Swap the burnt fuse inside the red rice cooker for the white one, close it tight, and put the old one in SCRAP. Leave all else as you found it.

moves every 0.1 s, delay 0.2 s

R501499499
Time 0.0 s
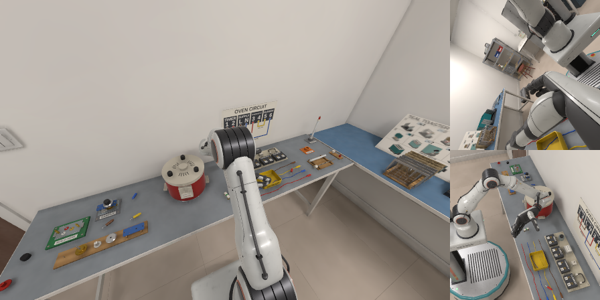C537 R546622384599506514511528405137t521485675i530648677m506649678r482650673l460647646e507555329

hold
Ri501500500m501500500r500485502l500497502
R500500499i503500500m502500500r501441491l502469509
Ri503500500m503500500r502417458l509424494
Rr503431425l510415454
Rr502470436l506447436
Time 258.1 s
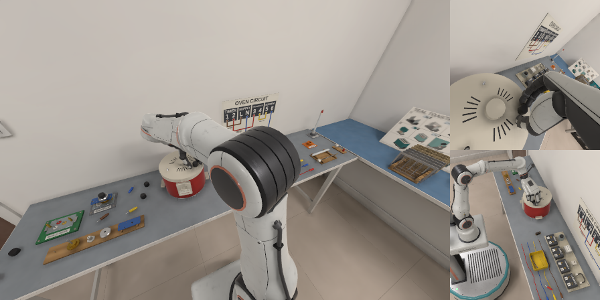C537 R463623388501600499563500577033t521540676i534594678m509594678r486558586l469557578e511534288

R503498499501463502500r500500503
R502499499501464502500r499501502l500500501
R502499499500467502500
R502499500500470501500r500501502
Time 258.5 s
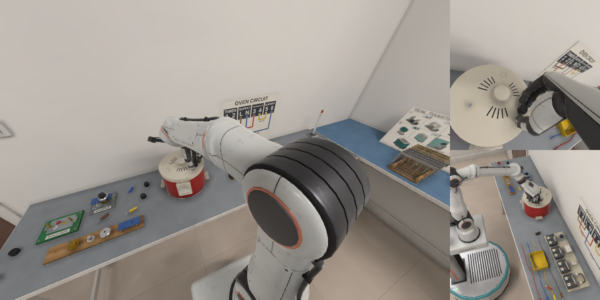C537 R463623388501600499506501600033t521540676i534594678m509593678r486556592l470556584e524531275

R502499500500474501500
R501499500500477502500
R501499500500478502500
R502499501500479502500
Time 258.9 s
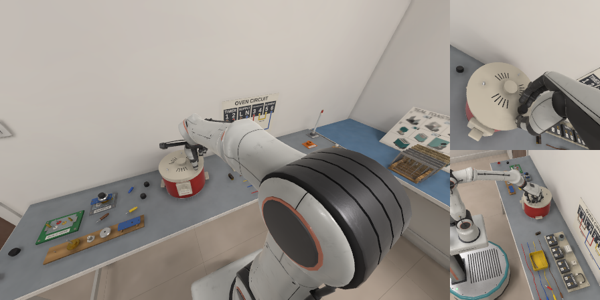C537 R463622388501600499465501594033t521540676i534594678m509593678r486557594l469556584e526531272

R502499501500480501500
R501499500500479501500
R501499500499477501500
R501499500499475501500
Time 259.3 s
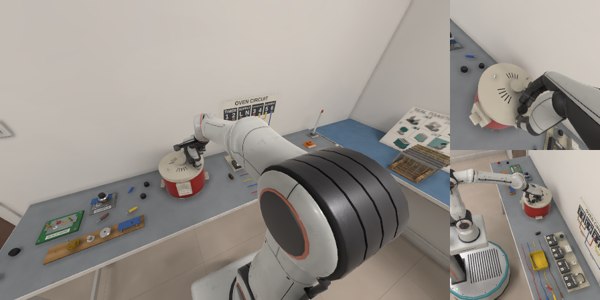C537 R463622388501600500441501581033t521540676i534594678m509593678r486557594l469556584e525531273

R500499501499473502500
R500499500499471502500
R501499500499468501500
R501499500499465501500
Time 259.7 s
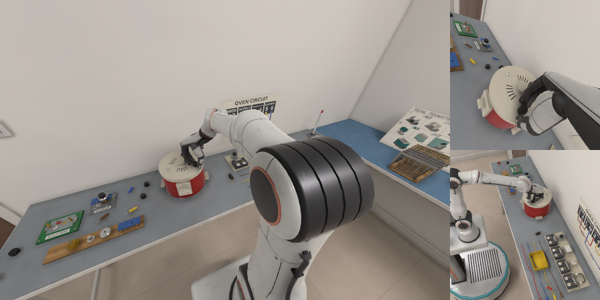C537 R463622389501600501412500547033t521540676i534594678m509593678r486557594l469556584e523532282

R501499501499463501500
R501500501498461501500
R501500501498461500500
R500500501498461500500
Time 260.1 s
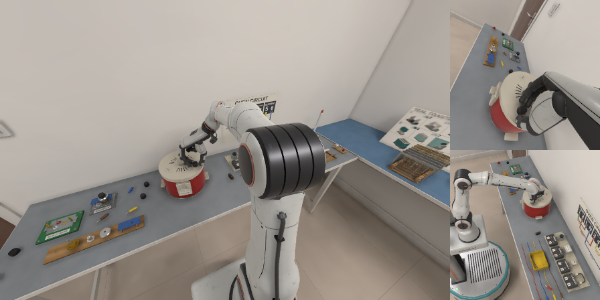C537 R463622389500600502400500501033t521540676i534594678m509593678r486557594l469556584e521534293

R500499500498465500500t500504500i500495500m500496500
R500500500498472500500i500494500
R501500499498482499500t500504500i500494500m500496500
R501500499498491499500t500504500i500494500m500496500
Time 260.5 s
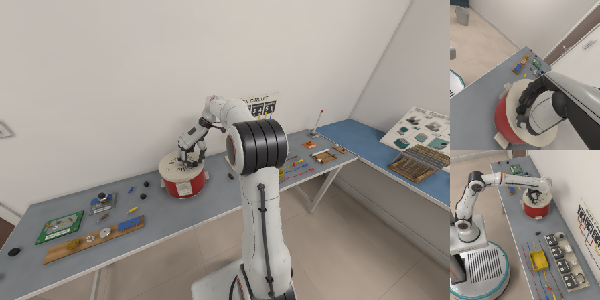C537 R463622389499600502414500449028t521542676i534591678m509591678r486557594l469556584e516541310

Ri499494500m500496500
Rt500500501i499499499m500496500
Rt500499500m500496500
Rt500503499i500496499m501500500
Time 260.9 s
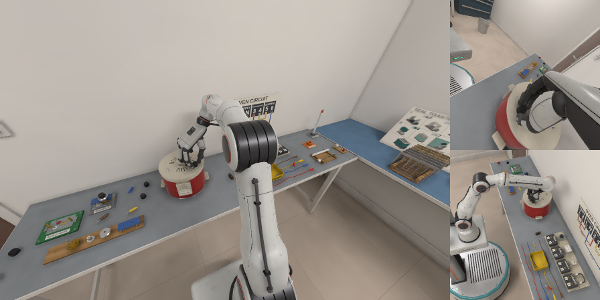C537 R463622389500600500421500439020t521545677i534586679m509586678r486557594l469556584e514544315

Rt501509498i499492499m500498499r500501498l501500498
R501499499t501513497i499491499m500496498r500500496l501501496
Ri499492498r500500496
R501499499500502500500m500495498r500500496l501501496
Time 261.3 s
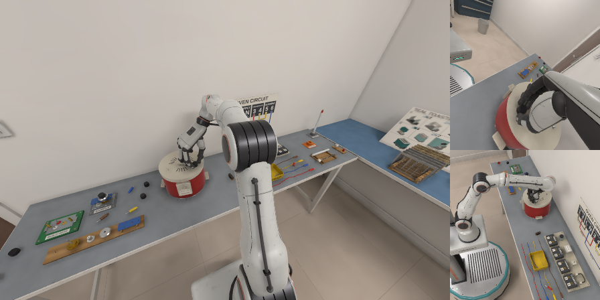C537 R463622389500600500421500439019t521545677i534585679m509585678r486557592l470556583e514544316

R501499499500510500500i498492497r500500496l501501497
R501499499500520500500t502512497r500500496l500501497
R501499499501530500500t503514496i498492497m499495498r499501496l500501497
R501499499501536500500t503516495i498491497m499494497r499501496l500501497
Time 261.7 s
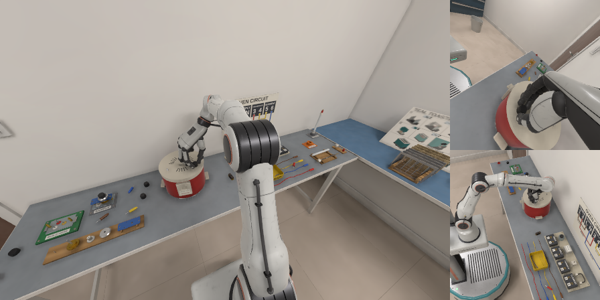C537 R463622389500600499415500447018t520546677i534584679m509585678r486557587l470557578e515543314

R501499498501539500500t503517495i498490497r500501496l500501497
R501499498501540500500r500501497l500501497
R501499498502540500500r500501497
R500499497502538500500m500494498r499502498
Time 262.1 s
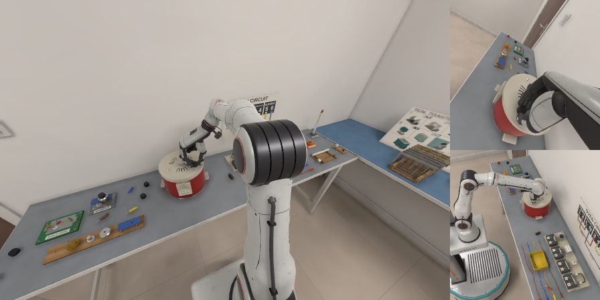C537 R463622389501600498400501505017t520546676i534584678m508584677r486558582l469559574e520535296

R500499497502536500500
R500499498502533500500
R500500498502530499500t505517495r500502499
R500500498501527499500
